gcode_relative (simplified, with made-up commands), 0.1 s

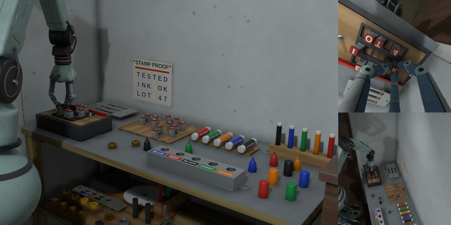R 315 278 88, -2 2 -100, -16 99 2, 13, tips 0 -13 146, 13 8 146, -13 8 146. Base. Camera -409 -1071 517, 65 70 -29, 74 -68 1

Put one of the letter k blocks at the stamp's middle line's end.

G91 G1 X-0.1 Y-0.1 Z-0.7 A0.0 B0.0 C0.0 S0.0
